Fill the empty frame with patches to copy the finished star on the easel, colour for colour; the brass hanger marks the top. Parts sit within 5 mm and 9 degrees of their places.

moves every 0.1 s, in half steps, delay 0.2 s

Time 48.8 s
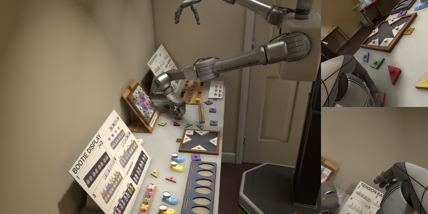C528 R536590666495600502406495533104t509490633i525612635m507613635r489613631e608565727 L516717623505600496423506563001t517464622i519439624m507453580r489457571e554632591

Lr500500497
L503494497t500496499m500500497r500500497
L503474497i500503499m500500497r500500497
L507452494t500497499i500502499m500500497r500499497
L514446478500506500500t500497499m500499498e476460449
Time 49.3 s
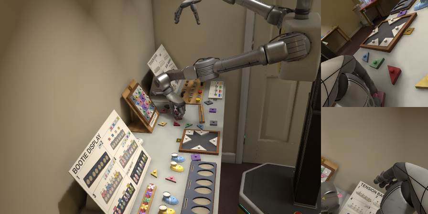C528 R536590666495600502406495533104t509490633i525612635m507613635r489613631e608565727 L516716623505600496423506563000t518462622i519439624m507453576r489457567e554631590

L523452456500514500500
L534460432500520500500r500500501e474454408
L544472412501526498500m500500501e480448400
L551486402499528497500e490458402
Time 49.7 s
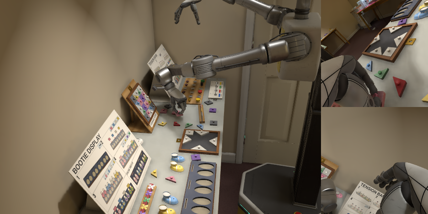C528 R536590666495600502406495533104t509490633i525612635m507613635r489613631e608565727 L519706617503600496427505569000t518462622i519439624m507452573r489456565e547621572

L552494400499530497500t500498499m500500502e499472402
L552502400499530497500r500500501e506482405
L549508401499530497500e511488413
L545514410499528497500t500498500
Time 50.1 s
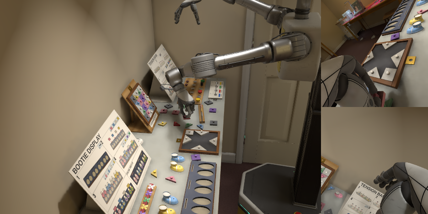C528 R536590665495600502406495533104t509490633i525612635m507613635r489613631e608566727 L529703597502600496444504583000t518462622i519439624m507453575r489456566e546613550

L540520422499524497500t500498500
L528522449498516499500
L516522474498508499500
L507514490
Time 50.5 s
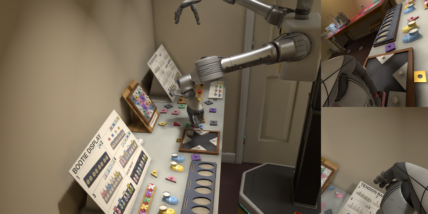C528 R536590665495600502406495533104t509490633i525612635m507613635r489613631e608566727 L538707579502600495461505592001t518462622i519439624m507453575r489456567e550613536

hold
hold
hold
hold
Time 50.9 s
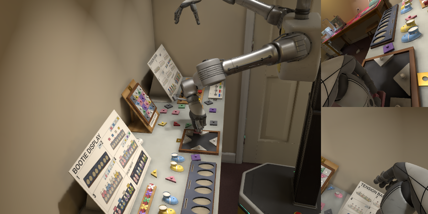C528 R535590666495600502406495533104t509490633i525612635m507613635r489613631e608566727 L539710577502600495463506593001t517462622i519439624m507453575r489456567e550614535

hold
L500498504
hold
hold
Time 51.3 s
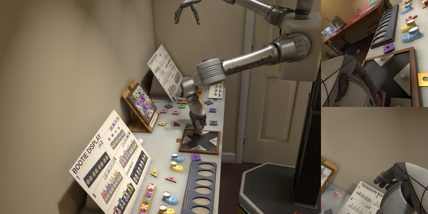C528 R536590665495600502406495533104t509490633i525612635m507613635r489613631e608566727 L539710577502600495463506593001t517462622i519439624m507453575r489456567e550614535

hold
L501500498500504500500
L497502497500506500500
L499506497
L502508501
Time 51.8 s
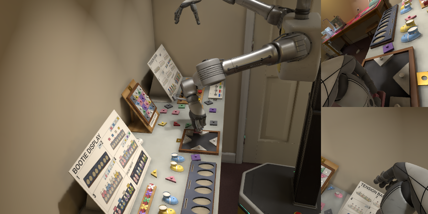C528 R536590665495600502406495533104t509490633i525612635m507613635r489613631e608566727 L538710577503600495464506593001t517462622i519439624m507453575r489456567e550614535

L502510501
L502512501
L503510503
L501508507
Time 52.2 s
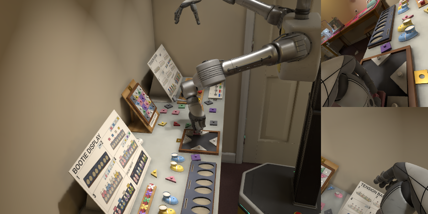C528 R536590665495600502406495533104t509490633i525612635m507613635r489613631e608566727 L538712576503600495465506594001t517462622i519439624m507453575r489456567e550616536

L501506507
L501506507
hold
hold
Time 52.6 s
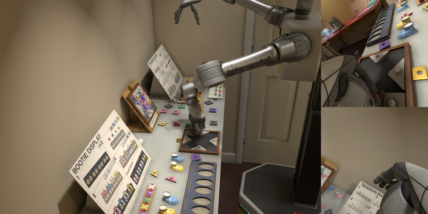C528 R536590665495600502406495533104t509490633i525612635m507613635r489613631e608566727 L538715577503600495465506594001t517462622i519439624m507453575r489456567e550617537

hold
Lt499499500i500501500
L502496501t500500499i500501500
Lt500501500i500499500
Lt500501500
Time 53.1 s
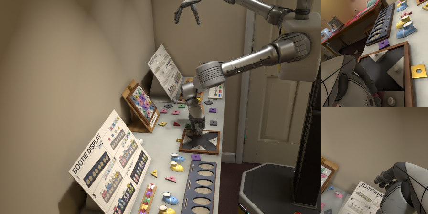C528 R536590665495600502406495533104t509490633i525612635m507613635r489613631e608566727 L538715578502600495465506594001t517463622i519438624m507453575r489456567e550617537

Lt500501500i500499499
L502494501t500502500i500498500
L502476501t499505500i499495500
L505458504500502500500t499508500i499491500m500500502r500500502
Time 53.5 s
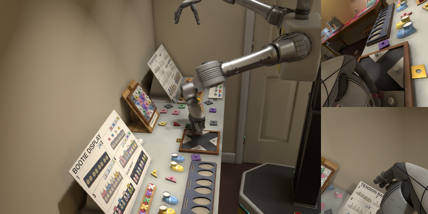C528 R536590665495600502406495533104t509490633i525612635m507613635r489613631e608566727 L538715578502600495465506594003t517464622i519437624m507452575r489456567e550617537

L509454524500504500500t499506500m500501503r500501503
L519460547500508500500m500501503r500501503
L528470577500512500500m500500503r500500502e484492563
L535478600500514500500e480486592
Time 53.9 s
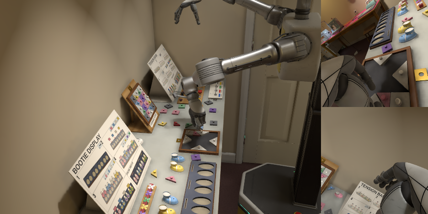C528 R536590665495600502406495533104t509490633i525612635m507613635r489613631e608566727 L539706583502600495468505595014t516471622i518428624m507453578r489457570e549613539

L539486612500516500500t500499500r500500501e482486612
L539492612498516499500e490500613
L541496611500516500500e499516608
L541498611500518500500e506510613
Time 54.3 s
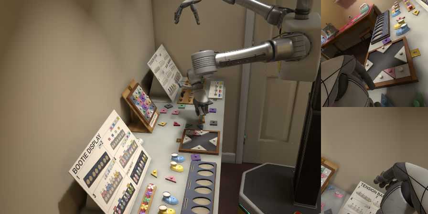C528 R536590666495600502406495533104t509490633i525612635m507613635r489613631e608566727 L547703605501600494479506598014t516471622i518428624m507453580r489457571e545611560

L541498611500518500500e513492623
L539498612502516501500e519494617
L539498612502514501500e528508612
L539500612503514499500e535518606
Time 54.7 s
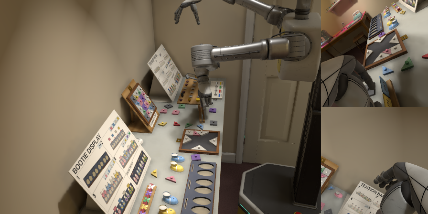C528 R536590666495600502406495533104t509490633i525612635m507613635r489613631e608566727 L555703629500600494492506599014t516471622i518428624m507453580r489457571e548610585

L540504611502510501500
L541512607502504501500
L538522599
L530530587
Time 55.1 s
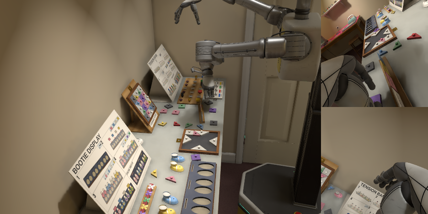C528 R536590666495600502406495533104t509490633i525612635m507613635r489613631e608566727 L563705654500600494499506600014t516471622i518428624m507453580r489457571e557615608

L519536556
L510536528
L503522508
L501506498
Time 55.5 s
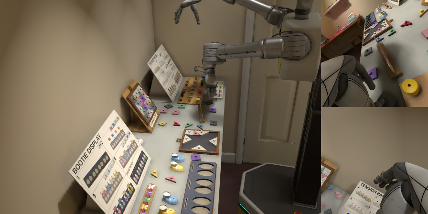C528 R536590666495600501406495533104t509490633i525612635m507613635r489613631e608566727 L568712668501600494499506600014t516471622i518428624m507453580r489457571e567623620

hold
hold
hold
hold
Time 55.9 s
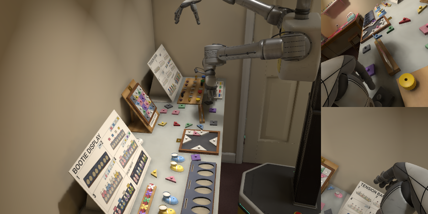C528 R536590666495600502406495533104t509490633i525612635m507613635r489613631e608566727 L568713668500600494499506600014t516471622i518428624m507453580r489457571e567624620

L500500496
hold
L500498496
hold
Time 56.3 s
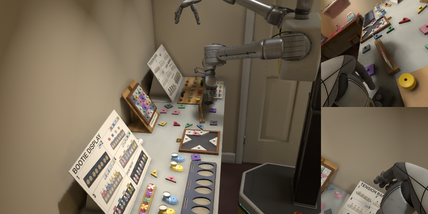C528 R536590666495600502406495533104t509490633i525612635m507613635r489613631e608566727 L568713668500600495499505600014t516471622i518428624m507453580r489457571e567624620

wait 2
L502508494t501496500i500504500
L503516493t501495500i500505500e506508507
L502518494t501495500i501505500
L502512496t501495500i501505500
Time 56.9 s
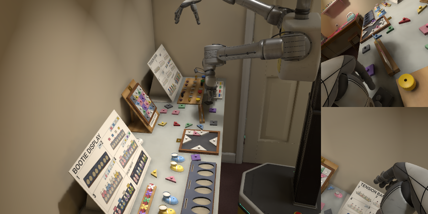C528 R536590666495600502406495533104t509490633i525612635m507613635r489613631e608566727 L568714667500600494499506600011t517469622i518430624m507453580r489457571e567625620

L502506496t501495500i501505500
Lt501495500i500505500
Lt500499500i500505500
Lt500501500i500505500
